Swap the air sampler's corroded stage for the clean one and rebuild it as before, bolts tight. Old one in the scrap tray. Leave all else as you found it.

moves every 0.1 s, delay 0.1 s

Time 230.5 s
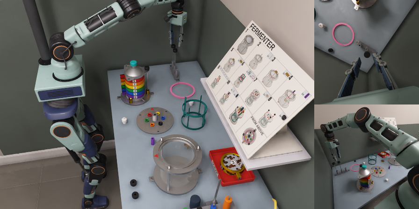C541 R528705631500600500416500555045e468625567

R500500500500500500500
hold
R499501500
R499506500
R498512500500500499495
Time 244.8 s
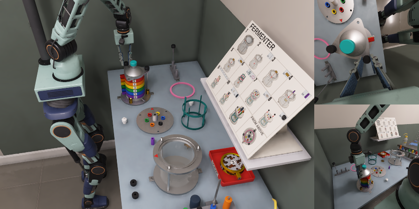C541 R457710586500600500401500487025e432583524

R502499502500560499500
R503499502500559499500
R503499502500559499500
R504499502500560499500
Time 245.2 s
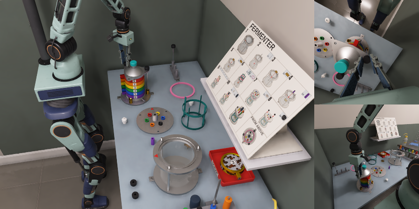C541 R456710586499600500427499568025e425578533

R504499502499560499500
R504499501499560499500e491497511
R504499501499559499500
R504499500499559499500
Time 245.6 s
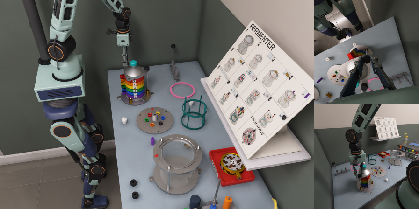C541 R456711586499600501509499600025e420576540

R504499500499559499500
R504499499499559499500
R504499499498560499500
R504499499498560500500
